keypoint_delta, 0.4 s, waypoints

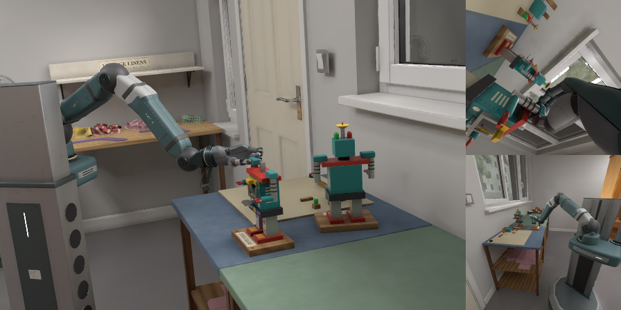R 28 342 1445, 42 -5 -90, 89 -18 43, 14, tips 15 31 124, 25 62 126, 6 59 125. Base. Camera 557, -2 22 98, 100 8 0

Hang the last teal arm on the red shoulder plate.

R500505500512499506487504494t503511497i497487495m500500500 B500500500
